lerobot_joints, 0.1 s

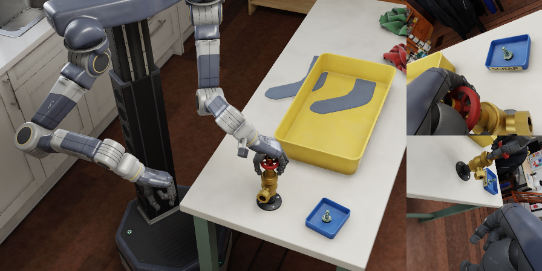R joints 71 57 -85 101 80 -64 -64, 480 -216 176, 33 -6 -94, 19 98 0, 15, tips 15 26 124, 15 68 126, 7 43 74, -10 40 66, -21 39 60. L joints -32 34 12 81 -44 -101 66, 534 130 145, 1 0 -100, -52 -85 0, 45, tips 15 -17 124, 21 -76 126, 4 -77 125, -13 -77 122, -28 -79 109. Torso joints 676. Base. Camera 1486 -619 1405, -65 36 -67, 54 84 -7
{"right_j1.pos": 71.3, "right_j2.pos": 57.3, "right_j3.pos": -84.6, "right_j4.pos": 100.7, "right_j5.pos": 79.5, "right_j6.pos": -64.3, "right_j7.pos": -63.5, "right_grip.pos": 15, "right_thumb_x.pos": 14.8, "right_thumb_y.pos": 25.8, "right_thumb_z.pos": 124.2, "right_index_x.pos": 15.1, "right_index_y.pos": 67.8, "right_index_z.pos": 125.7, "right_middle_x.pos": 6.6, "right_middle_y.pos": 43.3, "right_middle_z.pos": 74.0, "right_ring_x.pos": -9.6, "right_ring_y.pos": 40.3, "right_ring_z.pos": 66.0, "right_little_x.pos": -21.0, "right_little_y.pos": 38.9, "right_little_z.pos": 59.7, "left_j1.pos": -32.2, "left_j2.pos": 33.5, "left_j3.pos": 12.4, "left_j4.pos": 80.5, "left_j5.pos": -44.1, "left_j6.pos": -101.0, "left_j7.pos": 66.5, "left_grip.pos": 47, "left_thumb_x.pos": 14.9, "left_thumb_y.pos": -16.7, "left_thumb_z.pos": 124.4, "left_index_x.pos": 21.3, "left_index_y.pos": -76.4, "left_index_z.pos": 125.8, "left_middle_x.pos": 4.1, "left_middle_y.pos": -76.5, "left_middle_z.pos": 125.5, "left_ring_x.pos": -12.7, "left_ring_y.pos": -77.4, "left_ring_z.pos": 122.0, "left_little_x.pos": -27.8, "left_little_y.pos": -79.3, "left_little_z.pos": 109.0, "t1.pos": 676.3, "forward.pos": 0.0, "left.pos": 0.0, "turn_left.pos": 0.0}

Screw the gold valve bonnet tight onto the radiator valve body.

{"right_j1.pos": 71.3, "right_j2.pos": 57.3, "right_j3.pos": -84.7, "right_j4.pos": 100.8, "right_j5.pos": 79.5, "right_j6.pos": -64.3, "right_j7.pos": -63.5, "right_grip.pos": 15, "right_thumb_x.pos": 14.8, "right_thumb_y.pos": 25.9, "right_thumb_z.pos": 124.2, "right_index_x.pos": 14.8, "right_index_y.pos": 67.7, "right_index_z.pos": 125.6, "right_middle_x.pos": 6.1, "right_middle_y.pos": 43.3, "right_middle_z.pos": 73.8, "right_ring_x.pos": -9.7, "right_ring_y.pos": 40.3, "right_ring_z.pos": 65.8, "right_little_x.pos": -20.7, "right_little_y.pos": 38.8, "right_little_z.pos": 59.7, "left_j1.pos": -33.1, "left_j2.pos": 43.0, "left_j3.pos": 16.0, "left_j4.pos": 66.2, "left_j5.pos": -50.3, "left_j6.pos": -110.5, "left_j7.pos": 88.0, "left_grip.pos": 37, "left_thumb_x.pos": 15.0, "left_thumb_y.pos": -23.6, "left_thumb_z.pos": 124.3, "left_index_x.pos": 21.3, "left_index_y.pos": -70.8, "left_index_z.pos": 125.7, "left_middle_x.pos": 4.1, "left_middle_y.pos": -69.6, "left_middle_z.pos": 125.4, "left_ring_x.pos": -12.7, "left_ring_y.pos": -72.5, "left_ring_z.pos": 122.0, "left_little_x.pos": -27.8, "left_little_y.pos": -71.9, "left_little_z.pos": 109.0, "t1.pos": 676.3, "forward.pos": 0.0, "left.pos": -0.1, "turn_left.pos": 0.0}
